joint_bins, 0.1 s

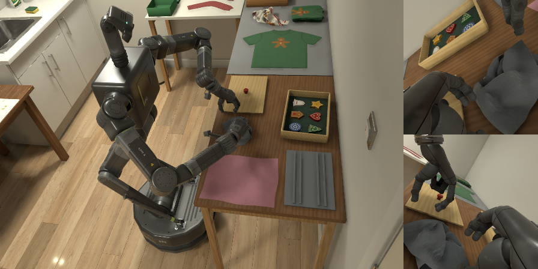R joints 53 35 -70 91 110 -33 -48, 459 21 105, 1 52 -85, 30 81 50, 44, tips 15 17 124, 24 76 126, 6 76 125, -10 40 66, -21 39 59. L joints 66 52 -90 130 30 -84 89, 387 177 86, -4 0 -100, -99 -13 4, 46, tips 15 -17 125, 24 -77 125, 6 -77 125, -10 -40 66, -22 -39 60. Torso joints 330. Base. Camera 664 -1050 1232, -24 66 -72, 97 20 -14

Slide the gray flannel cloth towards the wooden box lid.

123 119 139 112 141 110 101 117 128 128 128 128 128 128 128 128 128 128 128 128 128 128 128 125 125 127 127 123 124 134 122 128 128 128 128 128 128 128 128 128 128 128 128 128 128 128 128 128 128 128
